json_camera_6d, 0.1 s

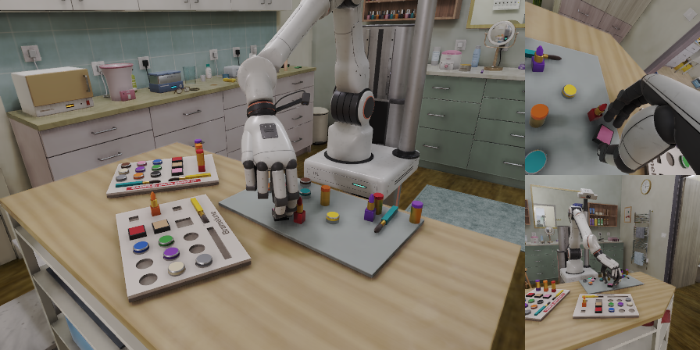R 39 63 778, 3 91 42, 17 40 -90, 40, tips 21 36 176, 34 97 178, 9 97 178, -14 57 94, -31 55 84. Base. Camera 421, -3 -91 -40
{"arm": {"position": [0.039, 0.063, 0.778], "rotation": [0.985, -0.101, 0.140, 0.169, 0.404, -0.899], "gripper": 0.040, "thumb": [0.021, 0.036, 0.176], "index": [0.034, 0.097, 0.178], "middle": [0.009, 0.097, 0.178], "ring": [-0.014, 0.057, 0.094], "little": [-0.031, 0.055, 0.084]}, "base": [0.000, 0.000, 0.000]}

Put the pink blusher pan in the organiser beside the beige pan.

{"arm": {"position": [0.040, 0.072, 0.782], "rotation": [0.985, -0.101, 0.140, 0.169, 0.403, -0.899], "gripper": 0.037, "thumb": [0.021, 0.038, 0.176], "index": [0.034, 0.095, 0.178], "middle": [0.009, 0.095, 0.178], "ring": [-0.014, 0.057, 0.094], "little": [-0.030, 0.055, 0.084]}, "base": [0.000, 0.000, 0.000]}
